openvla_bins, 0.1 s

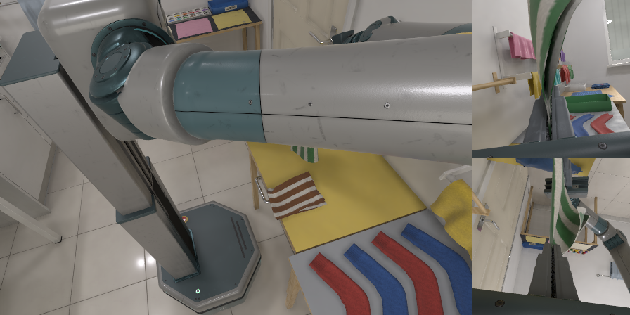R 211 -255 700, -18 -23 96, -95 28 -11, 2. L 236 -127 868, 49 49 -72, -85 46 -27, 3. Base. Camera 1641, -9 -63 -77

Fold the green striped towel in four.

128 128 128 128 128 128 1 128 128 128 128 128 128 12 128 128 128
